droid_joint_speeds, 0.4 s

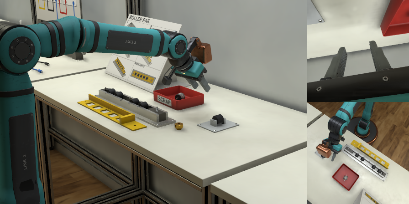R joints 25 -3 106 3 37 -3, 705 -289 106, 60 -25 -76, 39 92 1, 44. Camera -916 -833 602, 87 39 -31, 40 -92 -3

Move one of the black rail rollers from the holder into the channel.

[0.29, -0.06, 0.17, 0.08, -0.10, -0.13, 0.60]
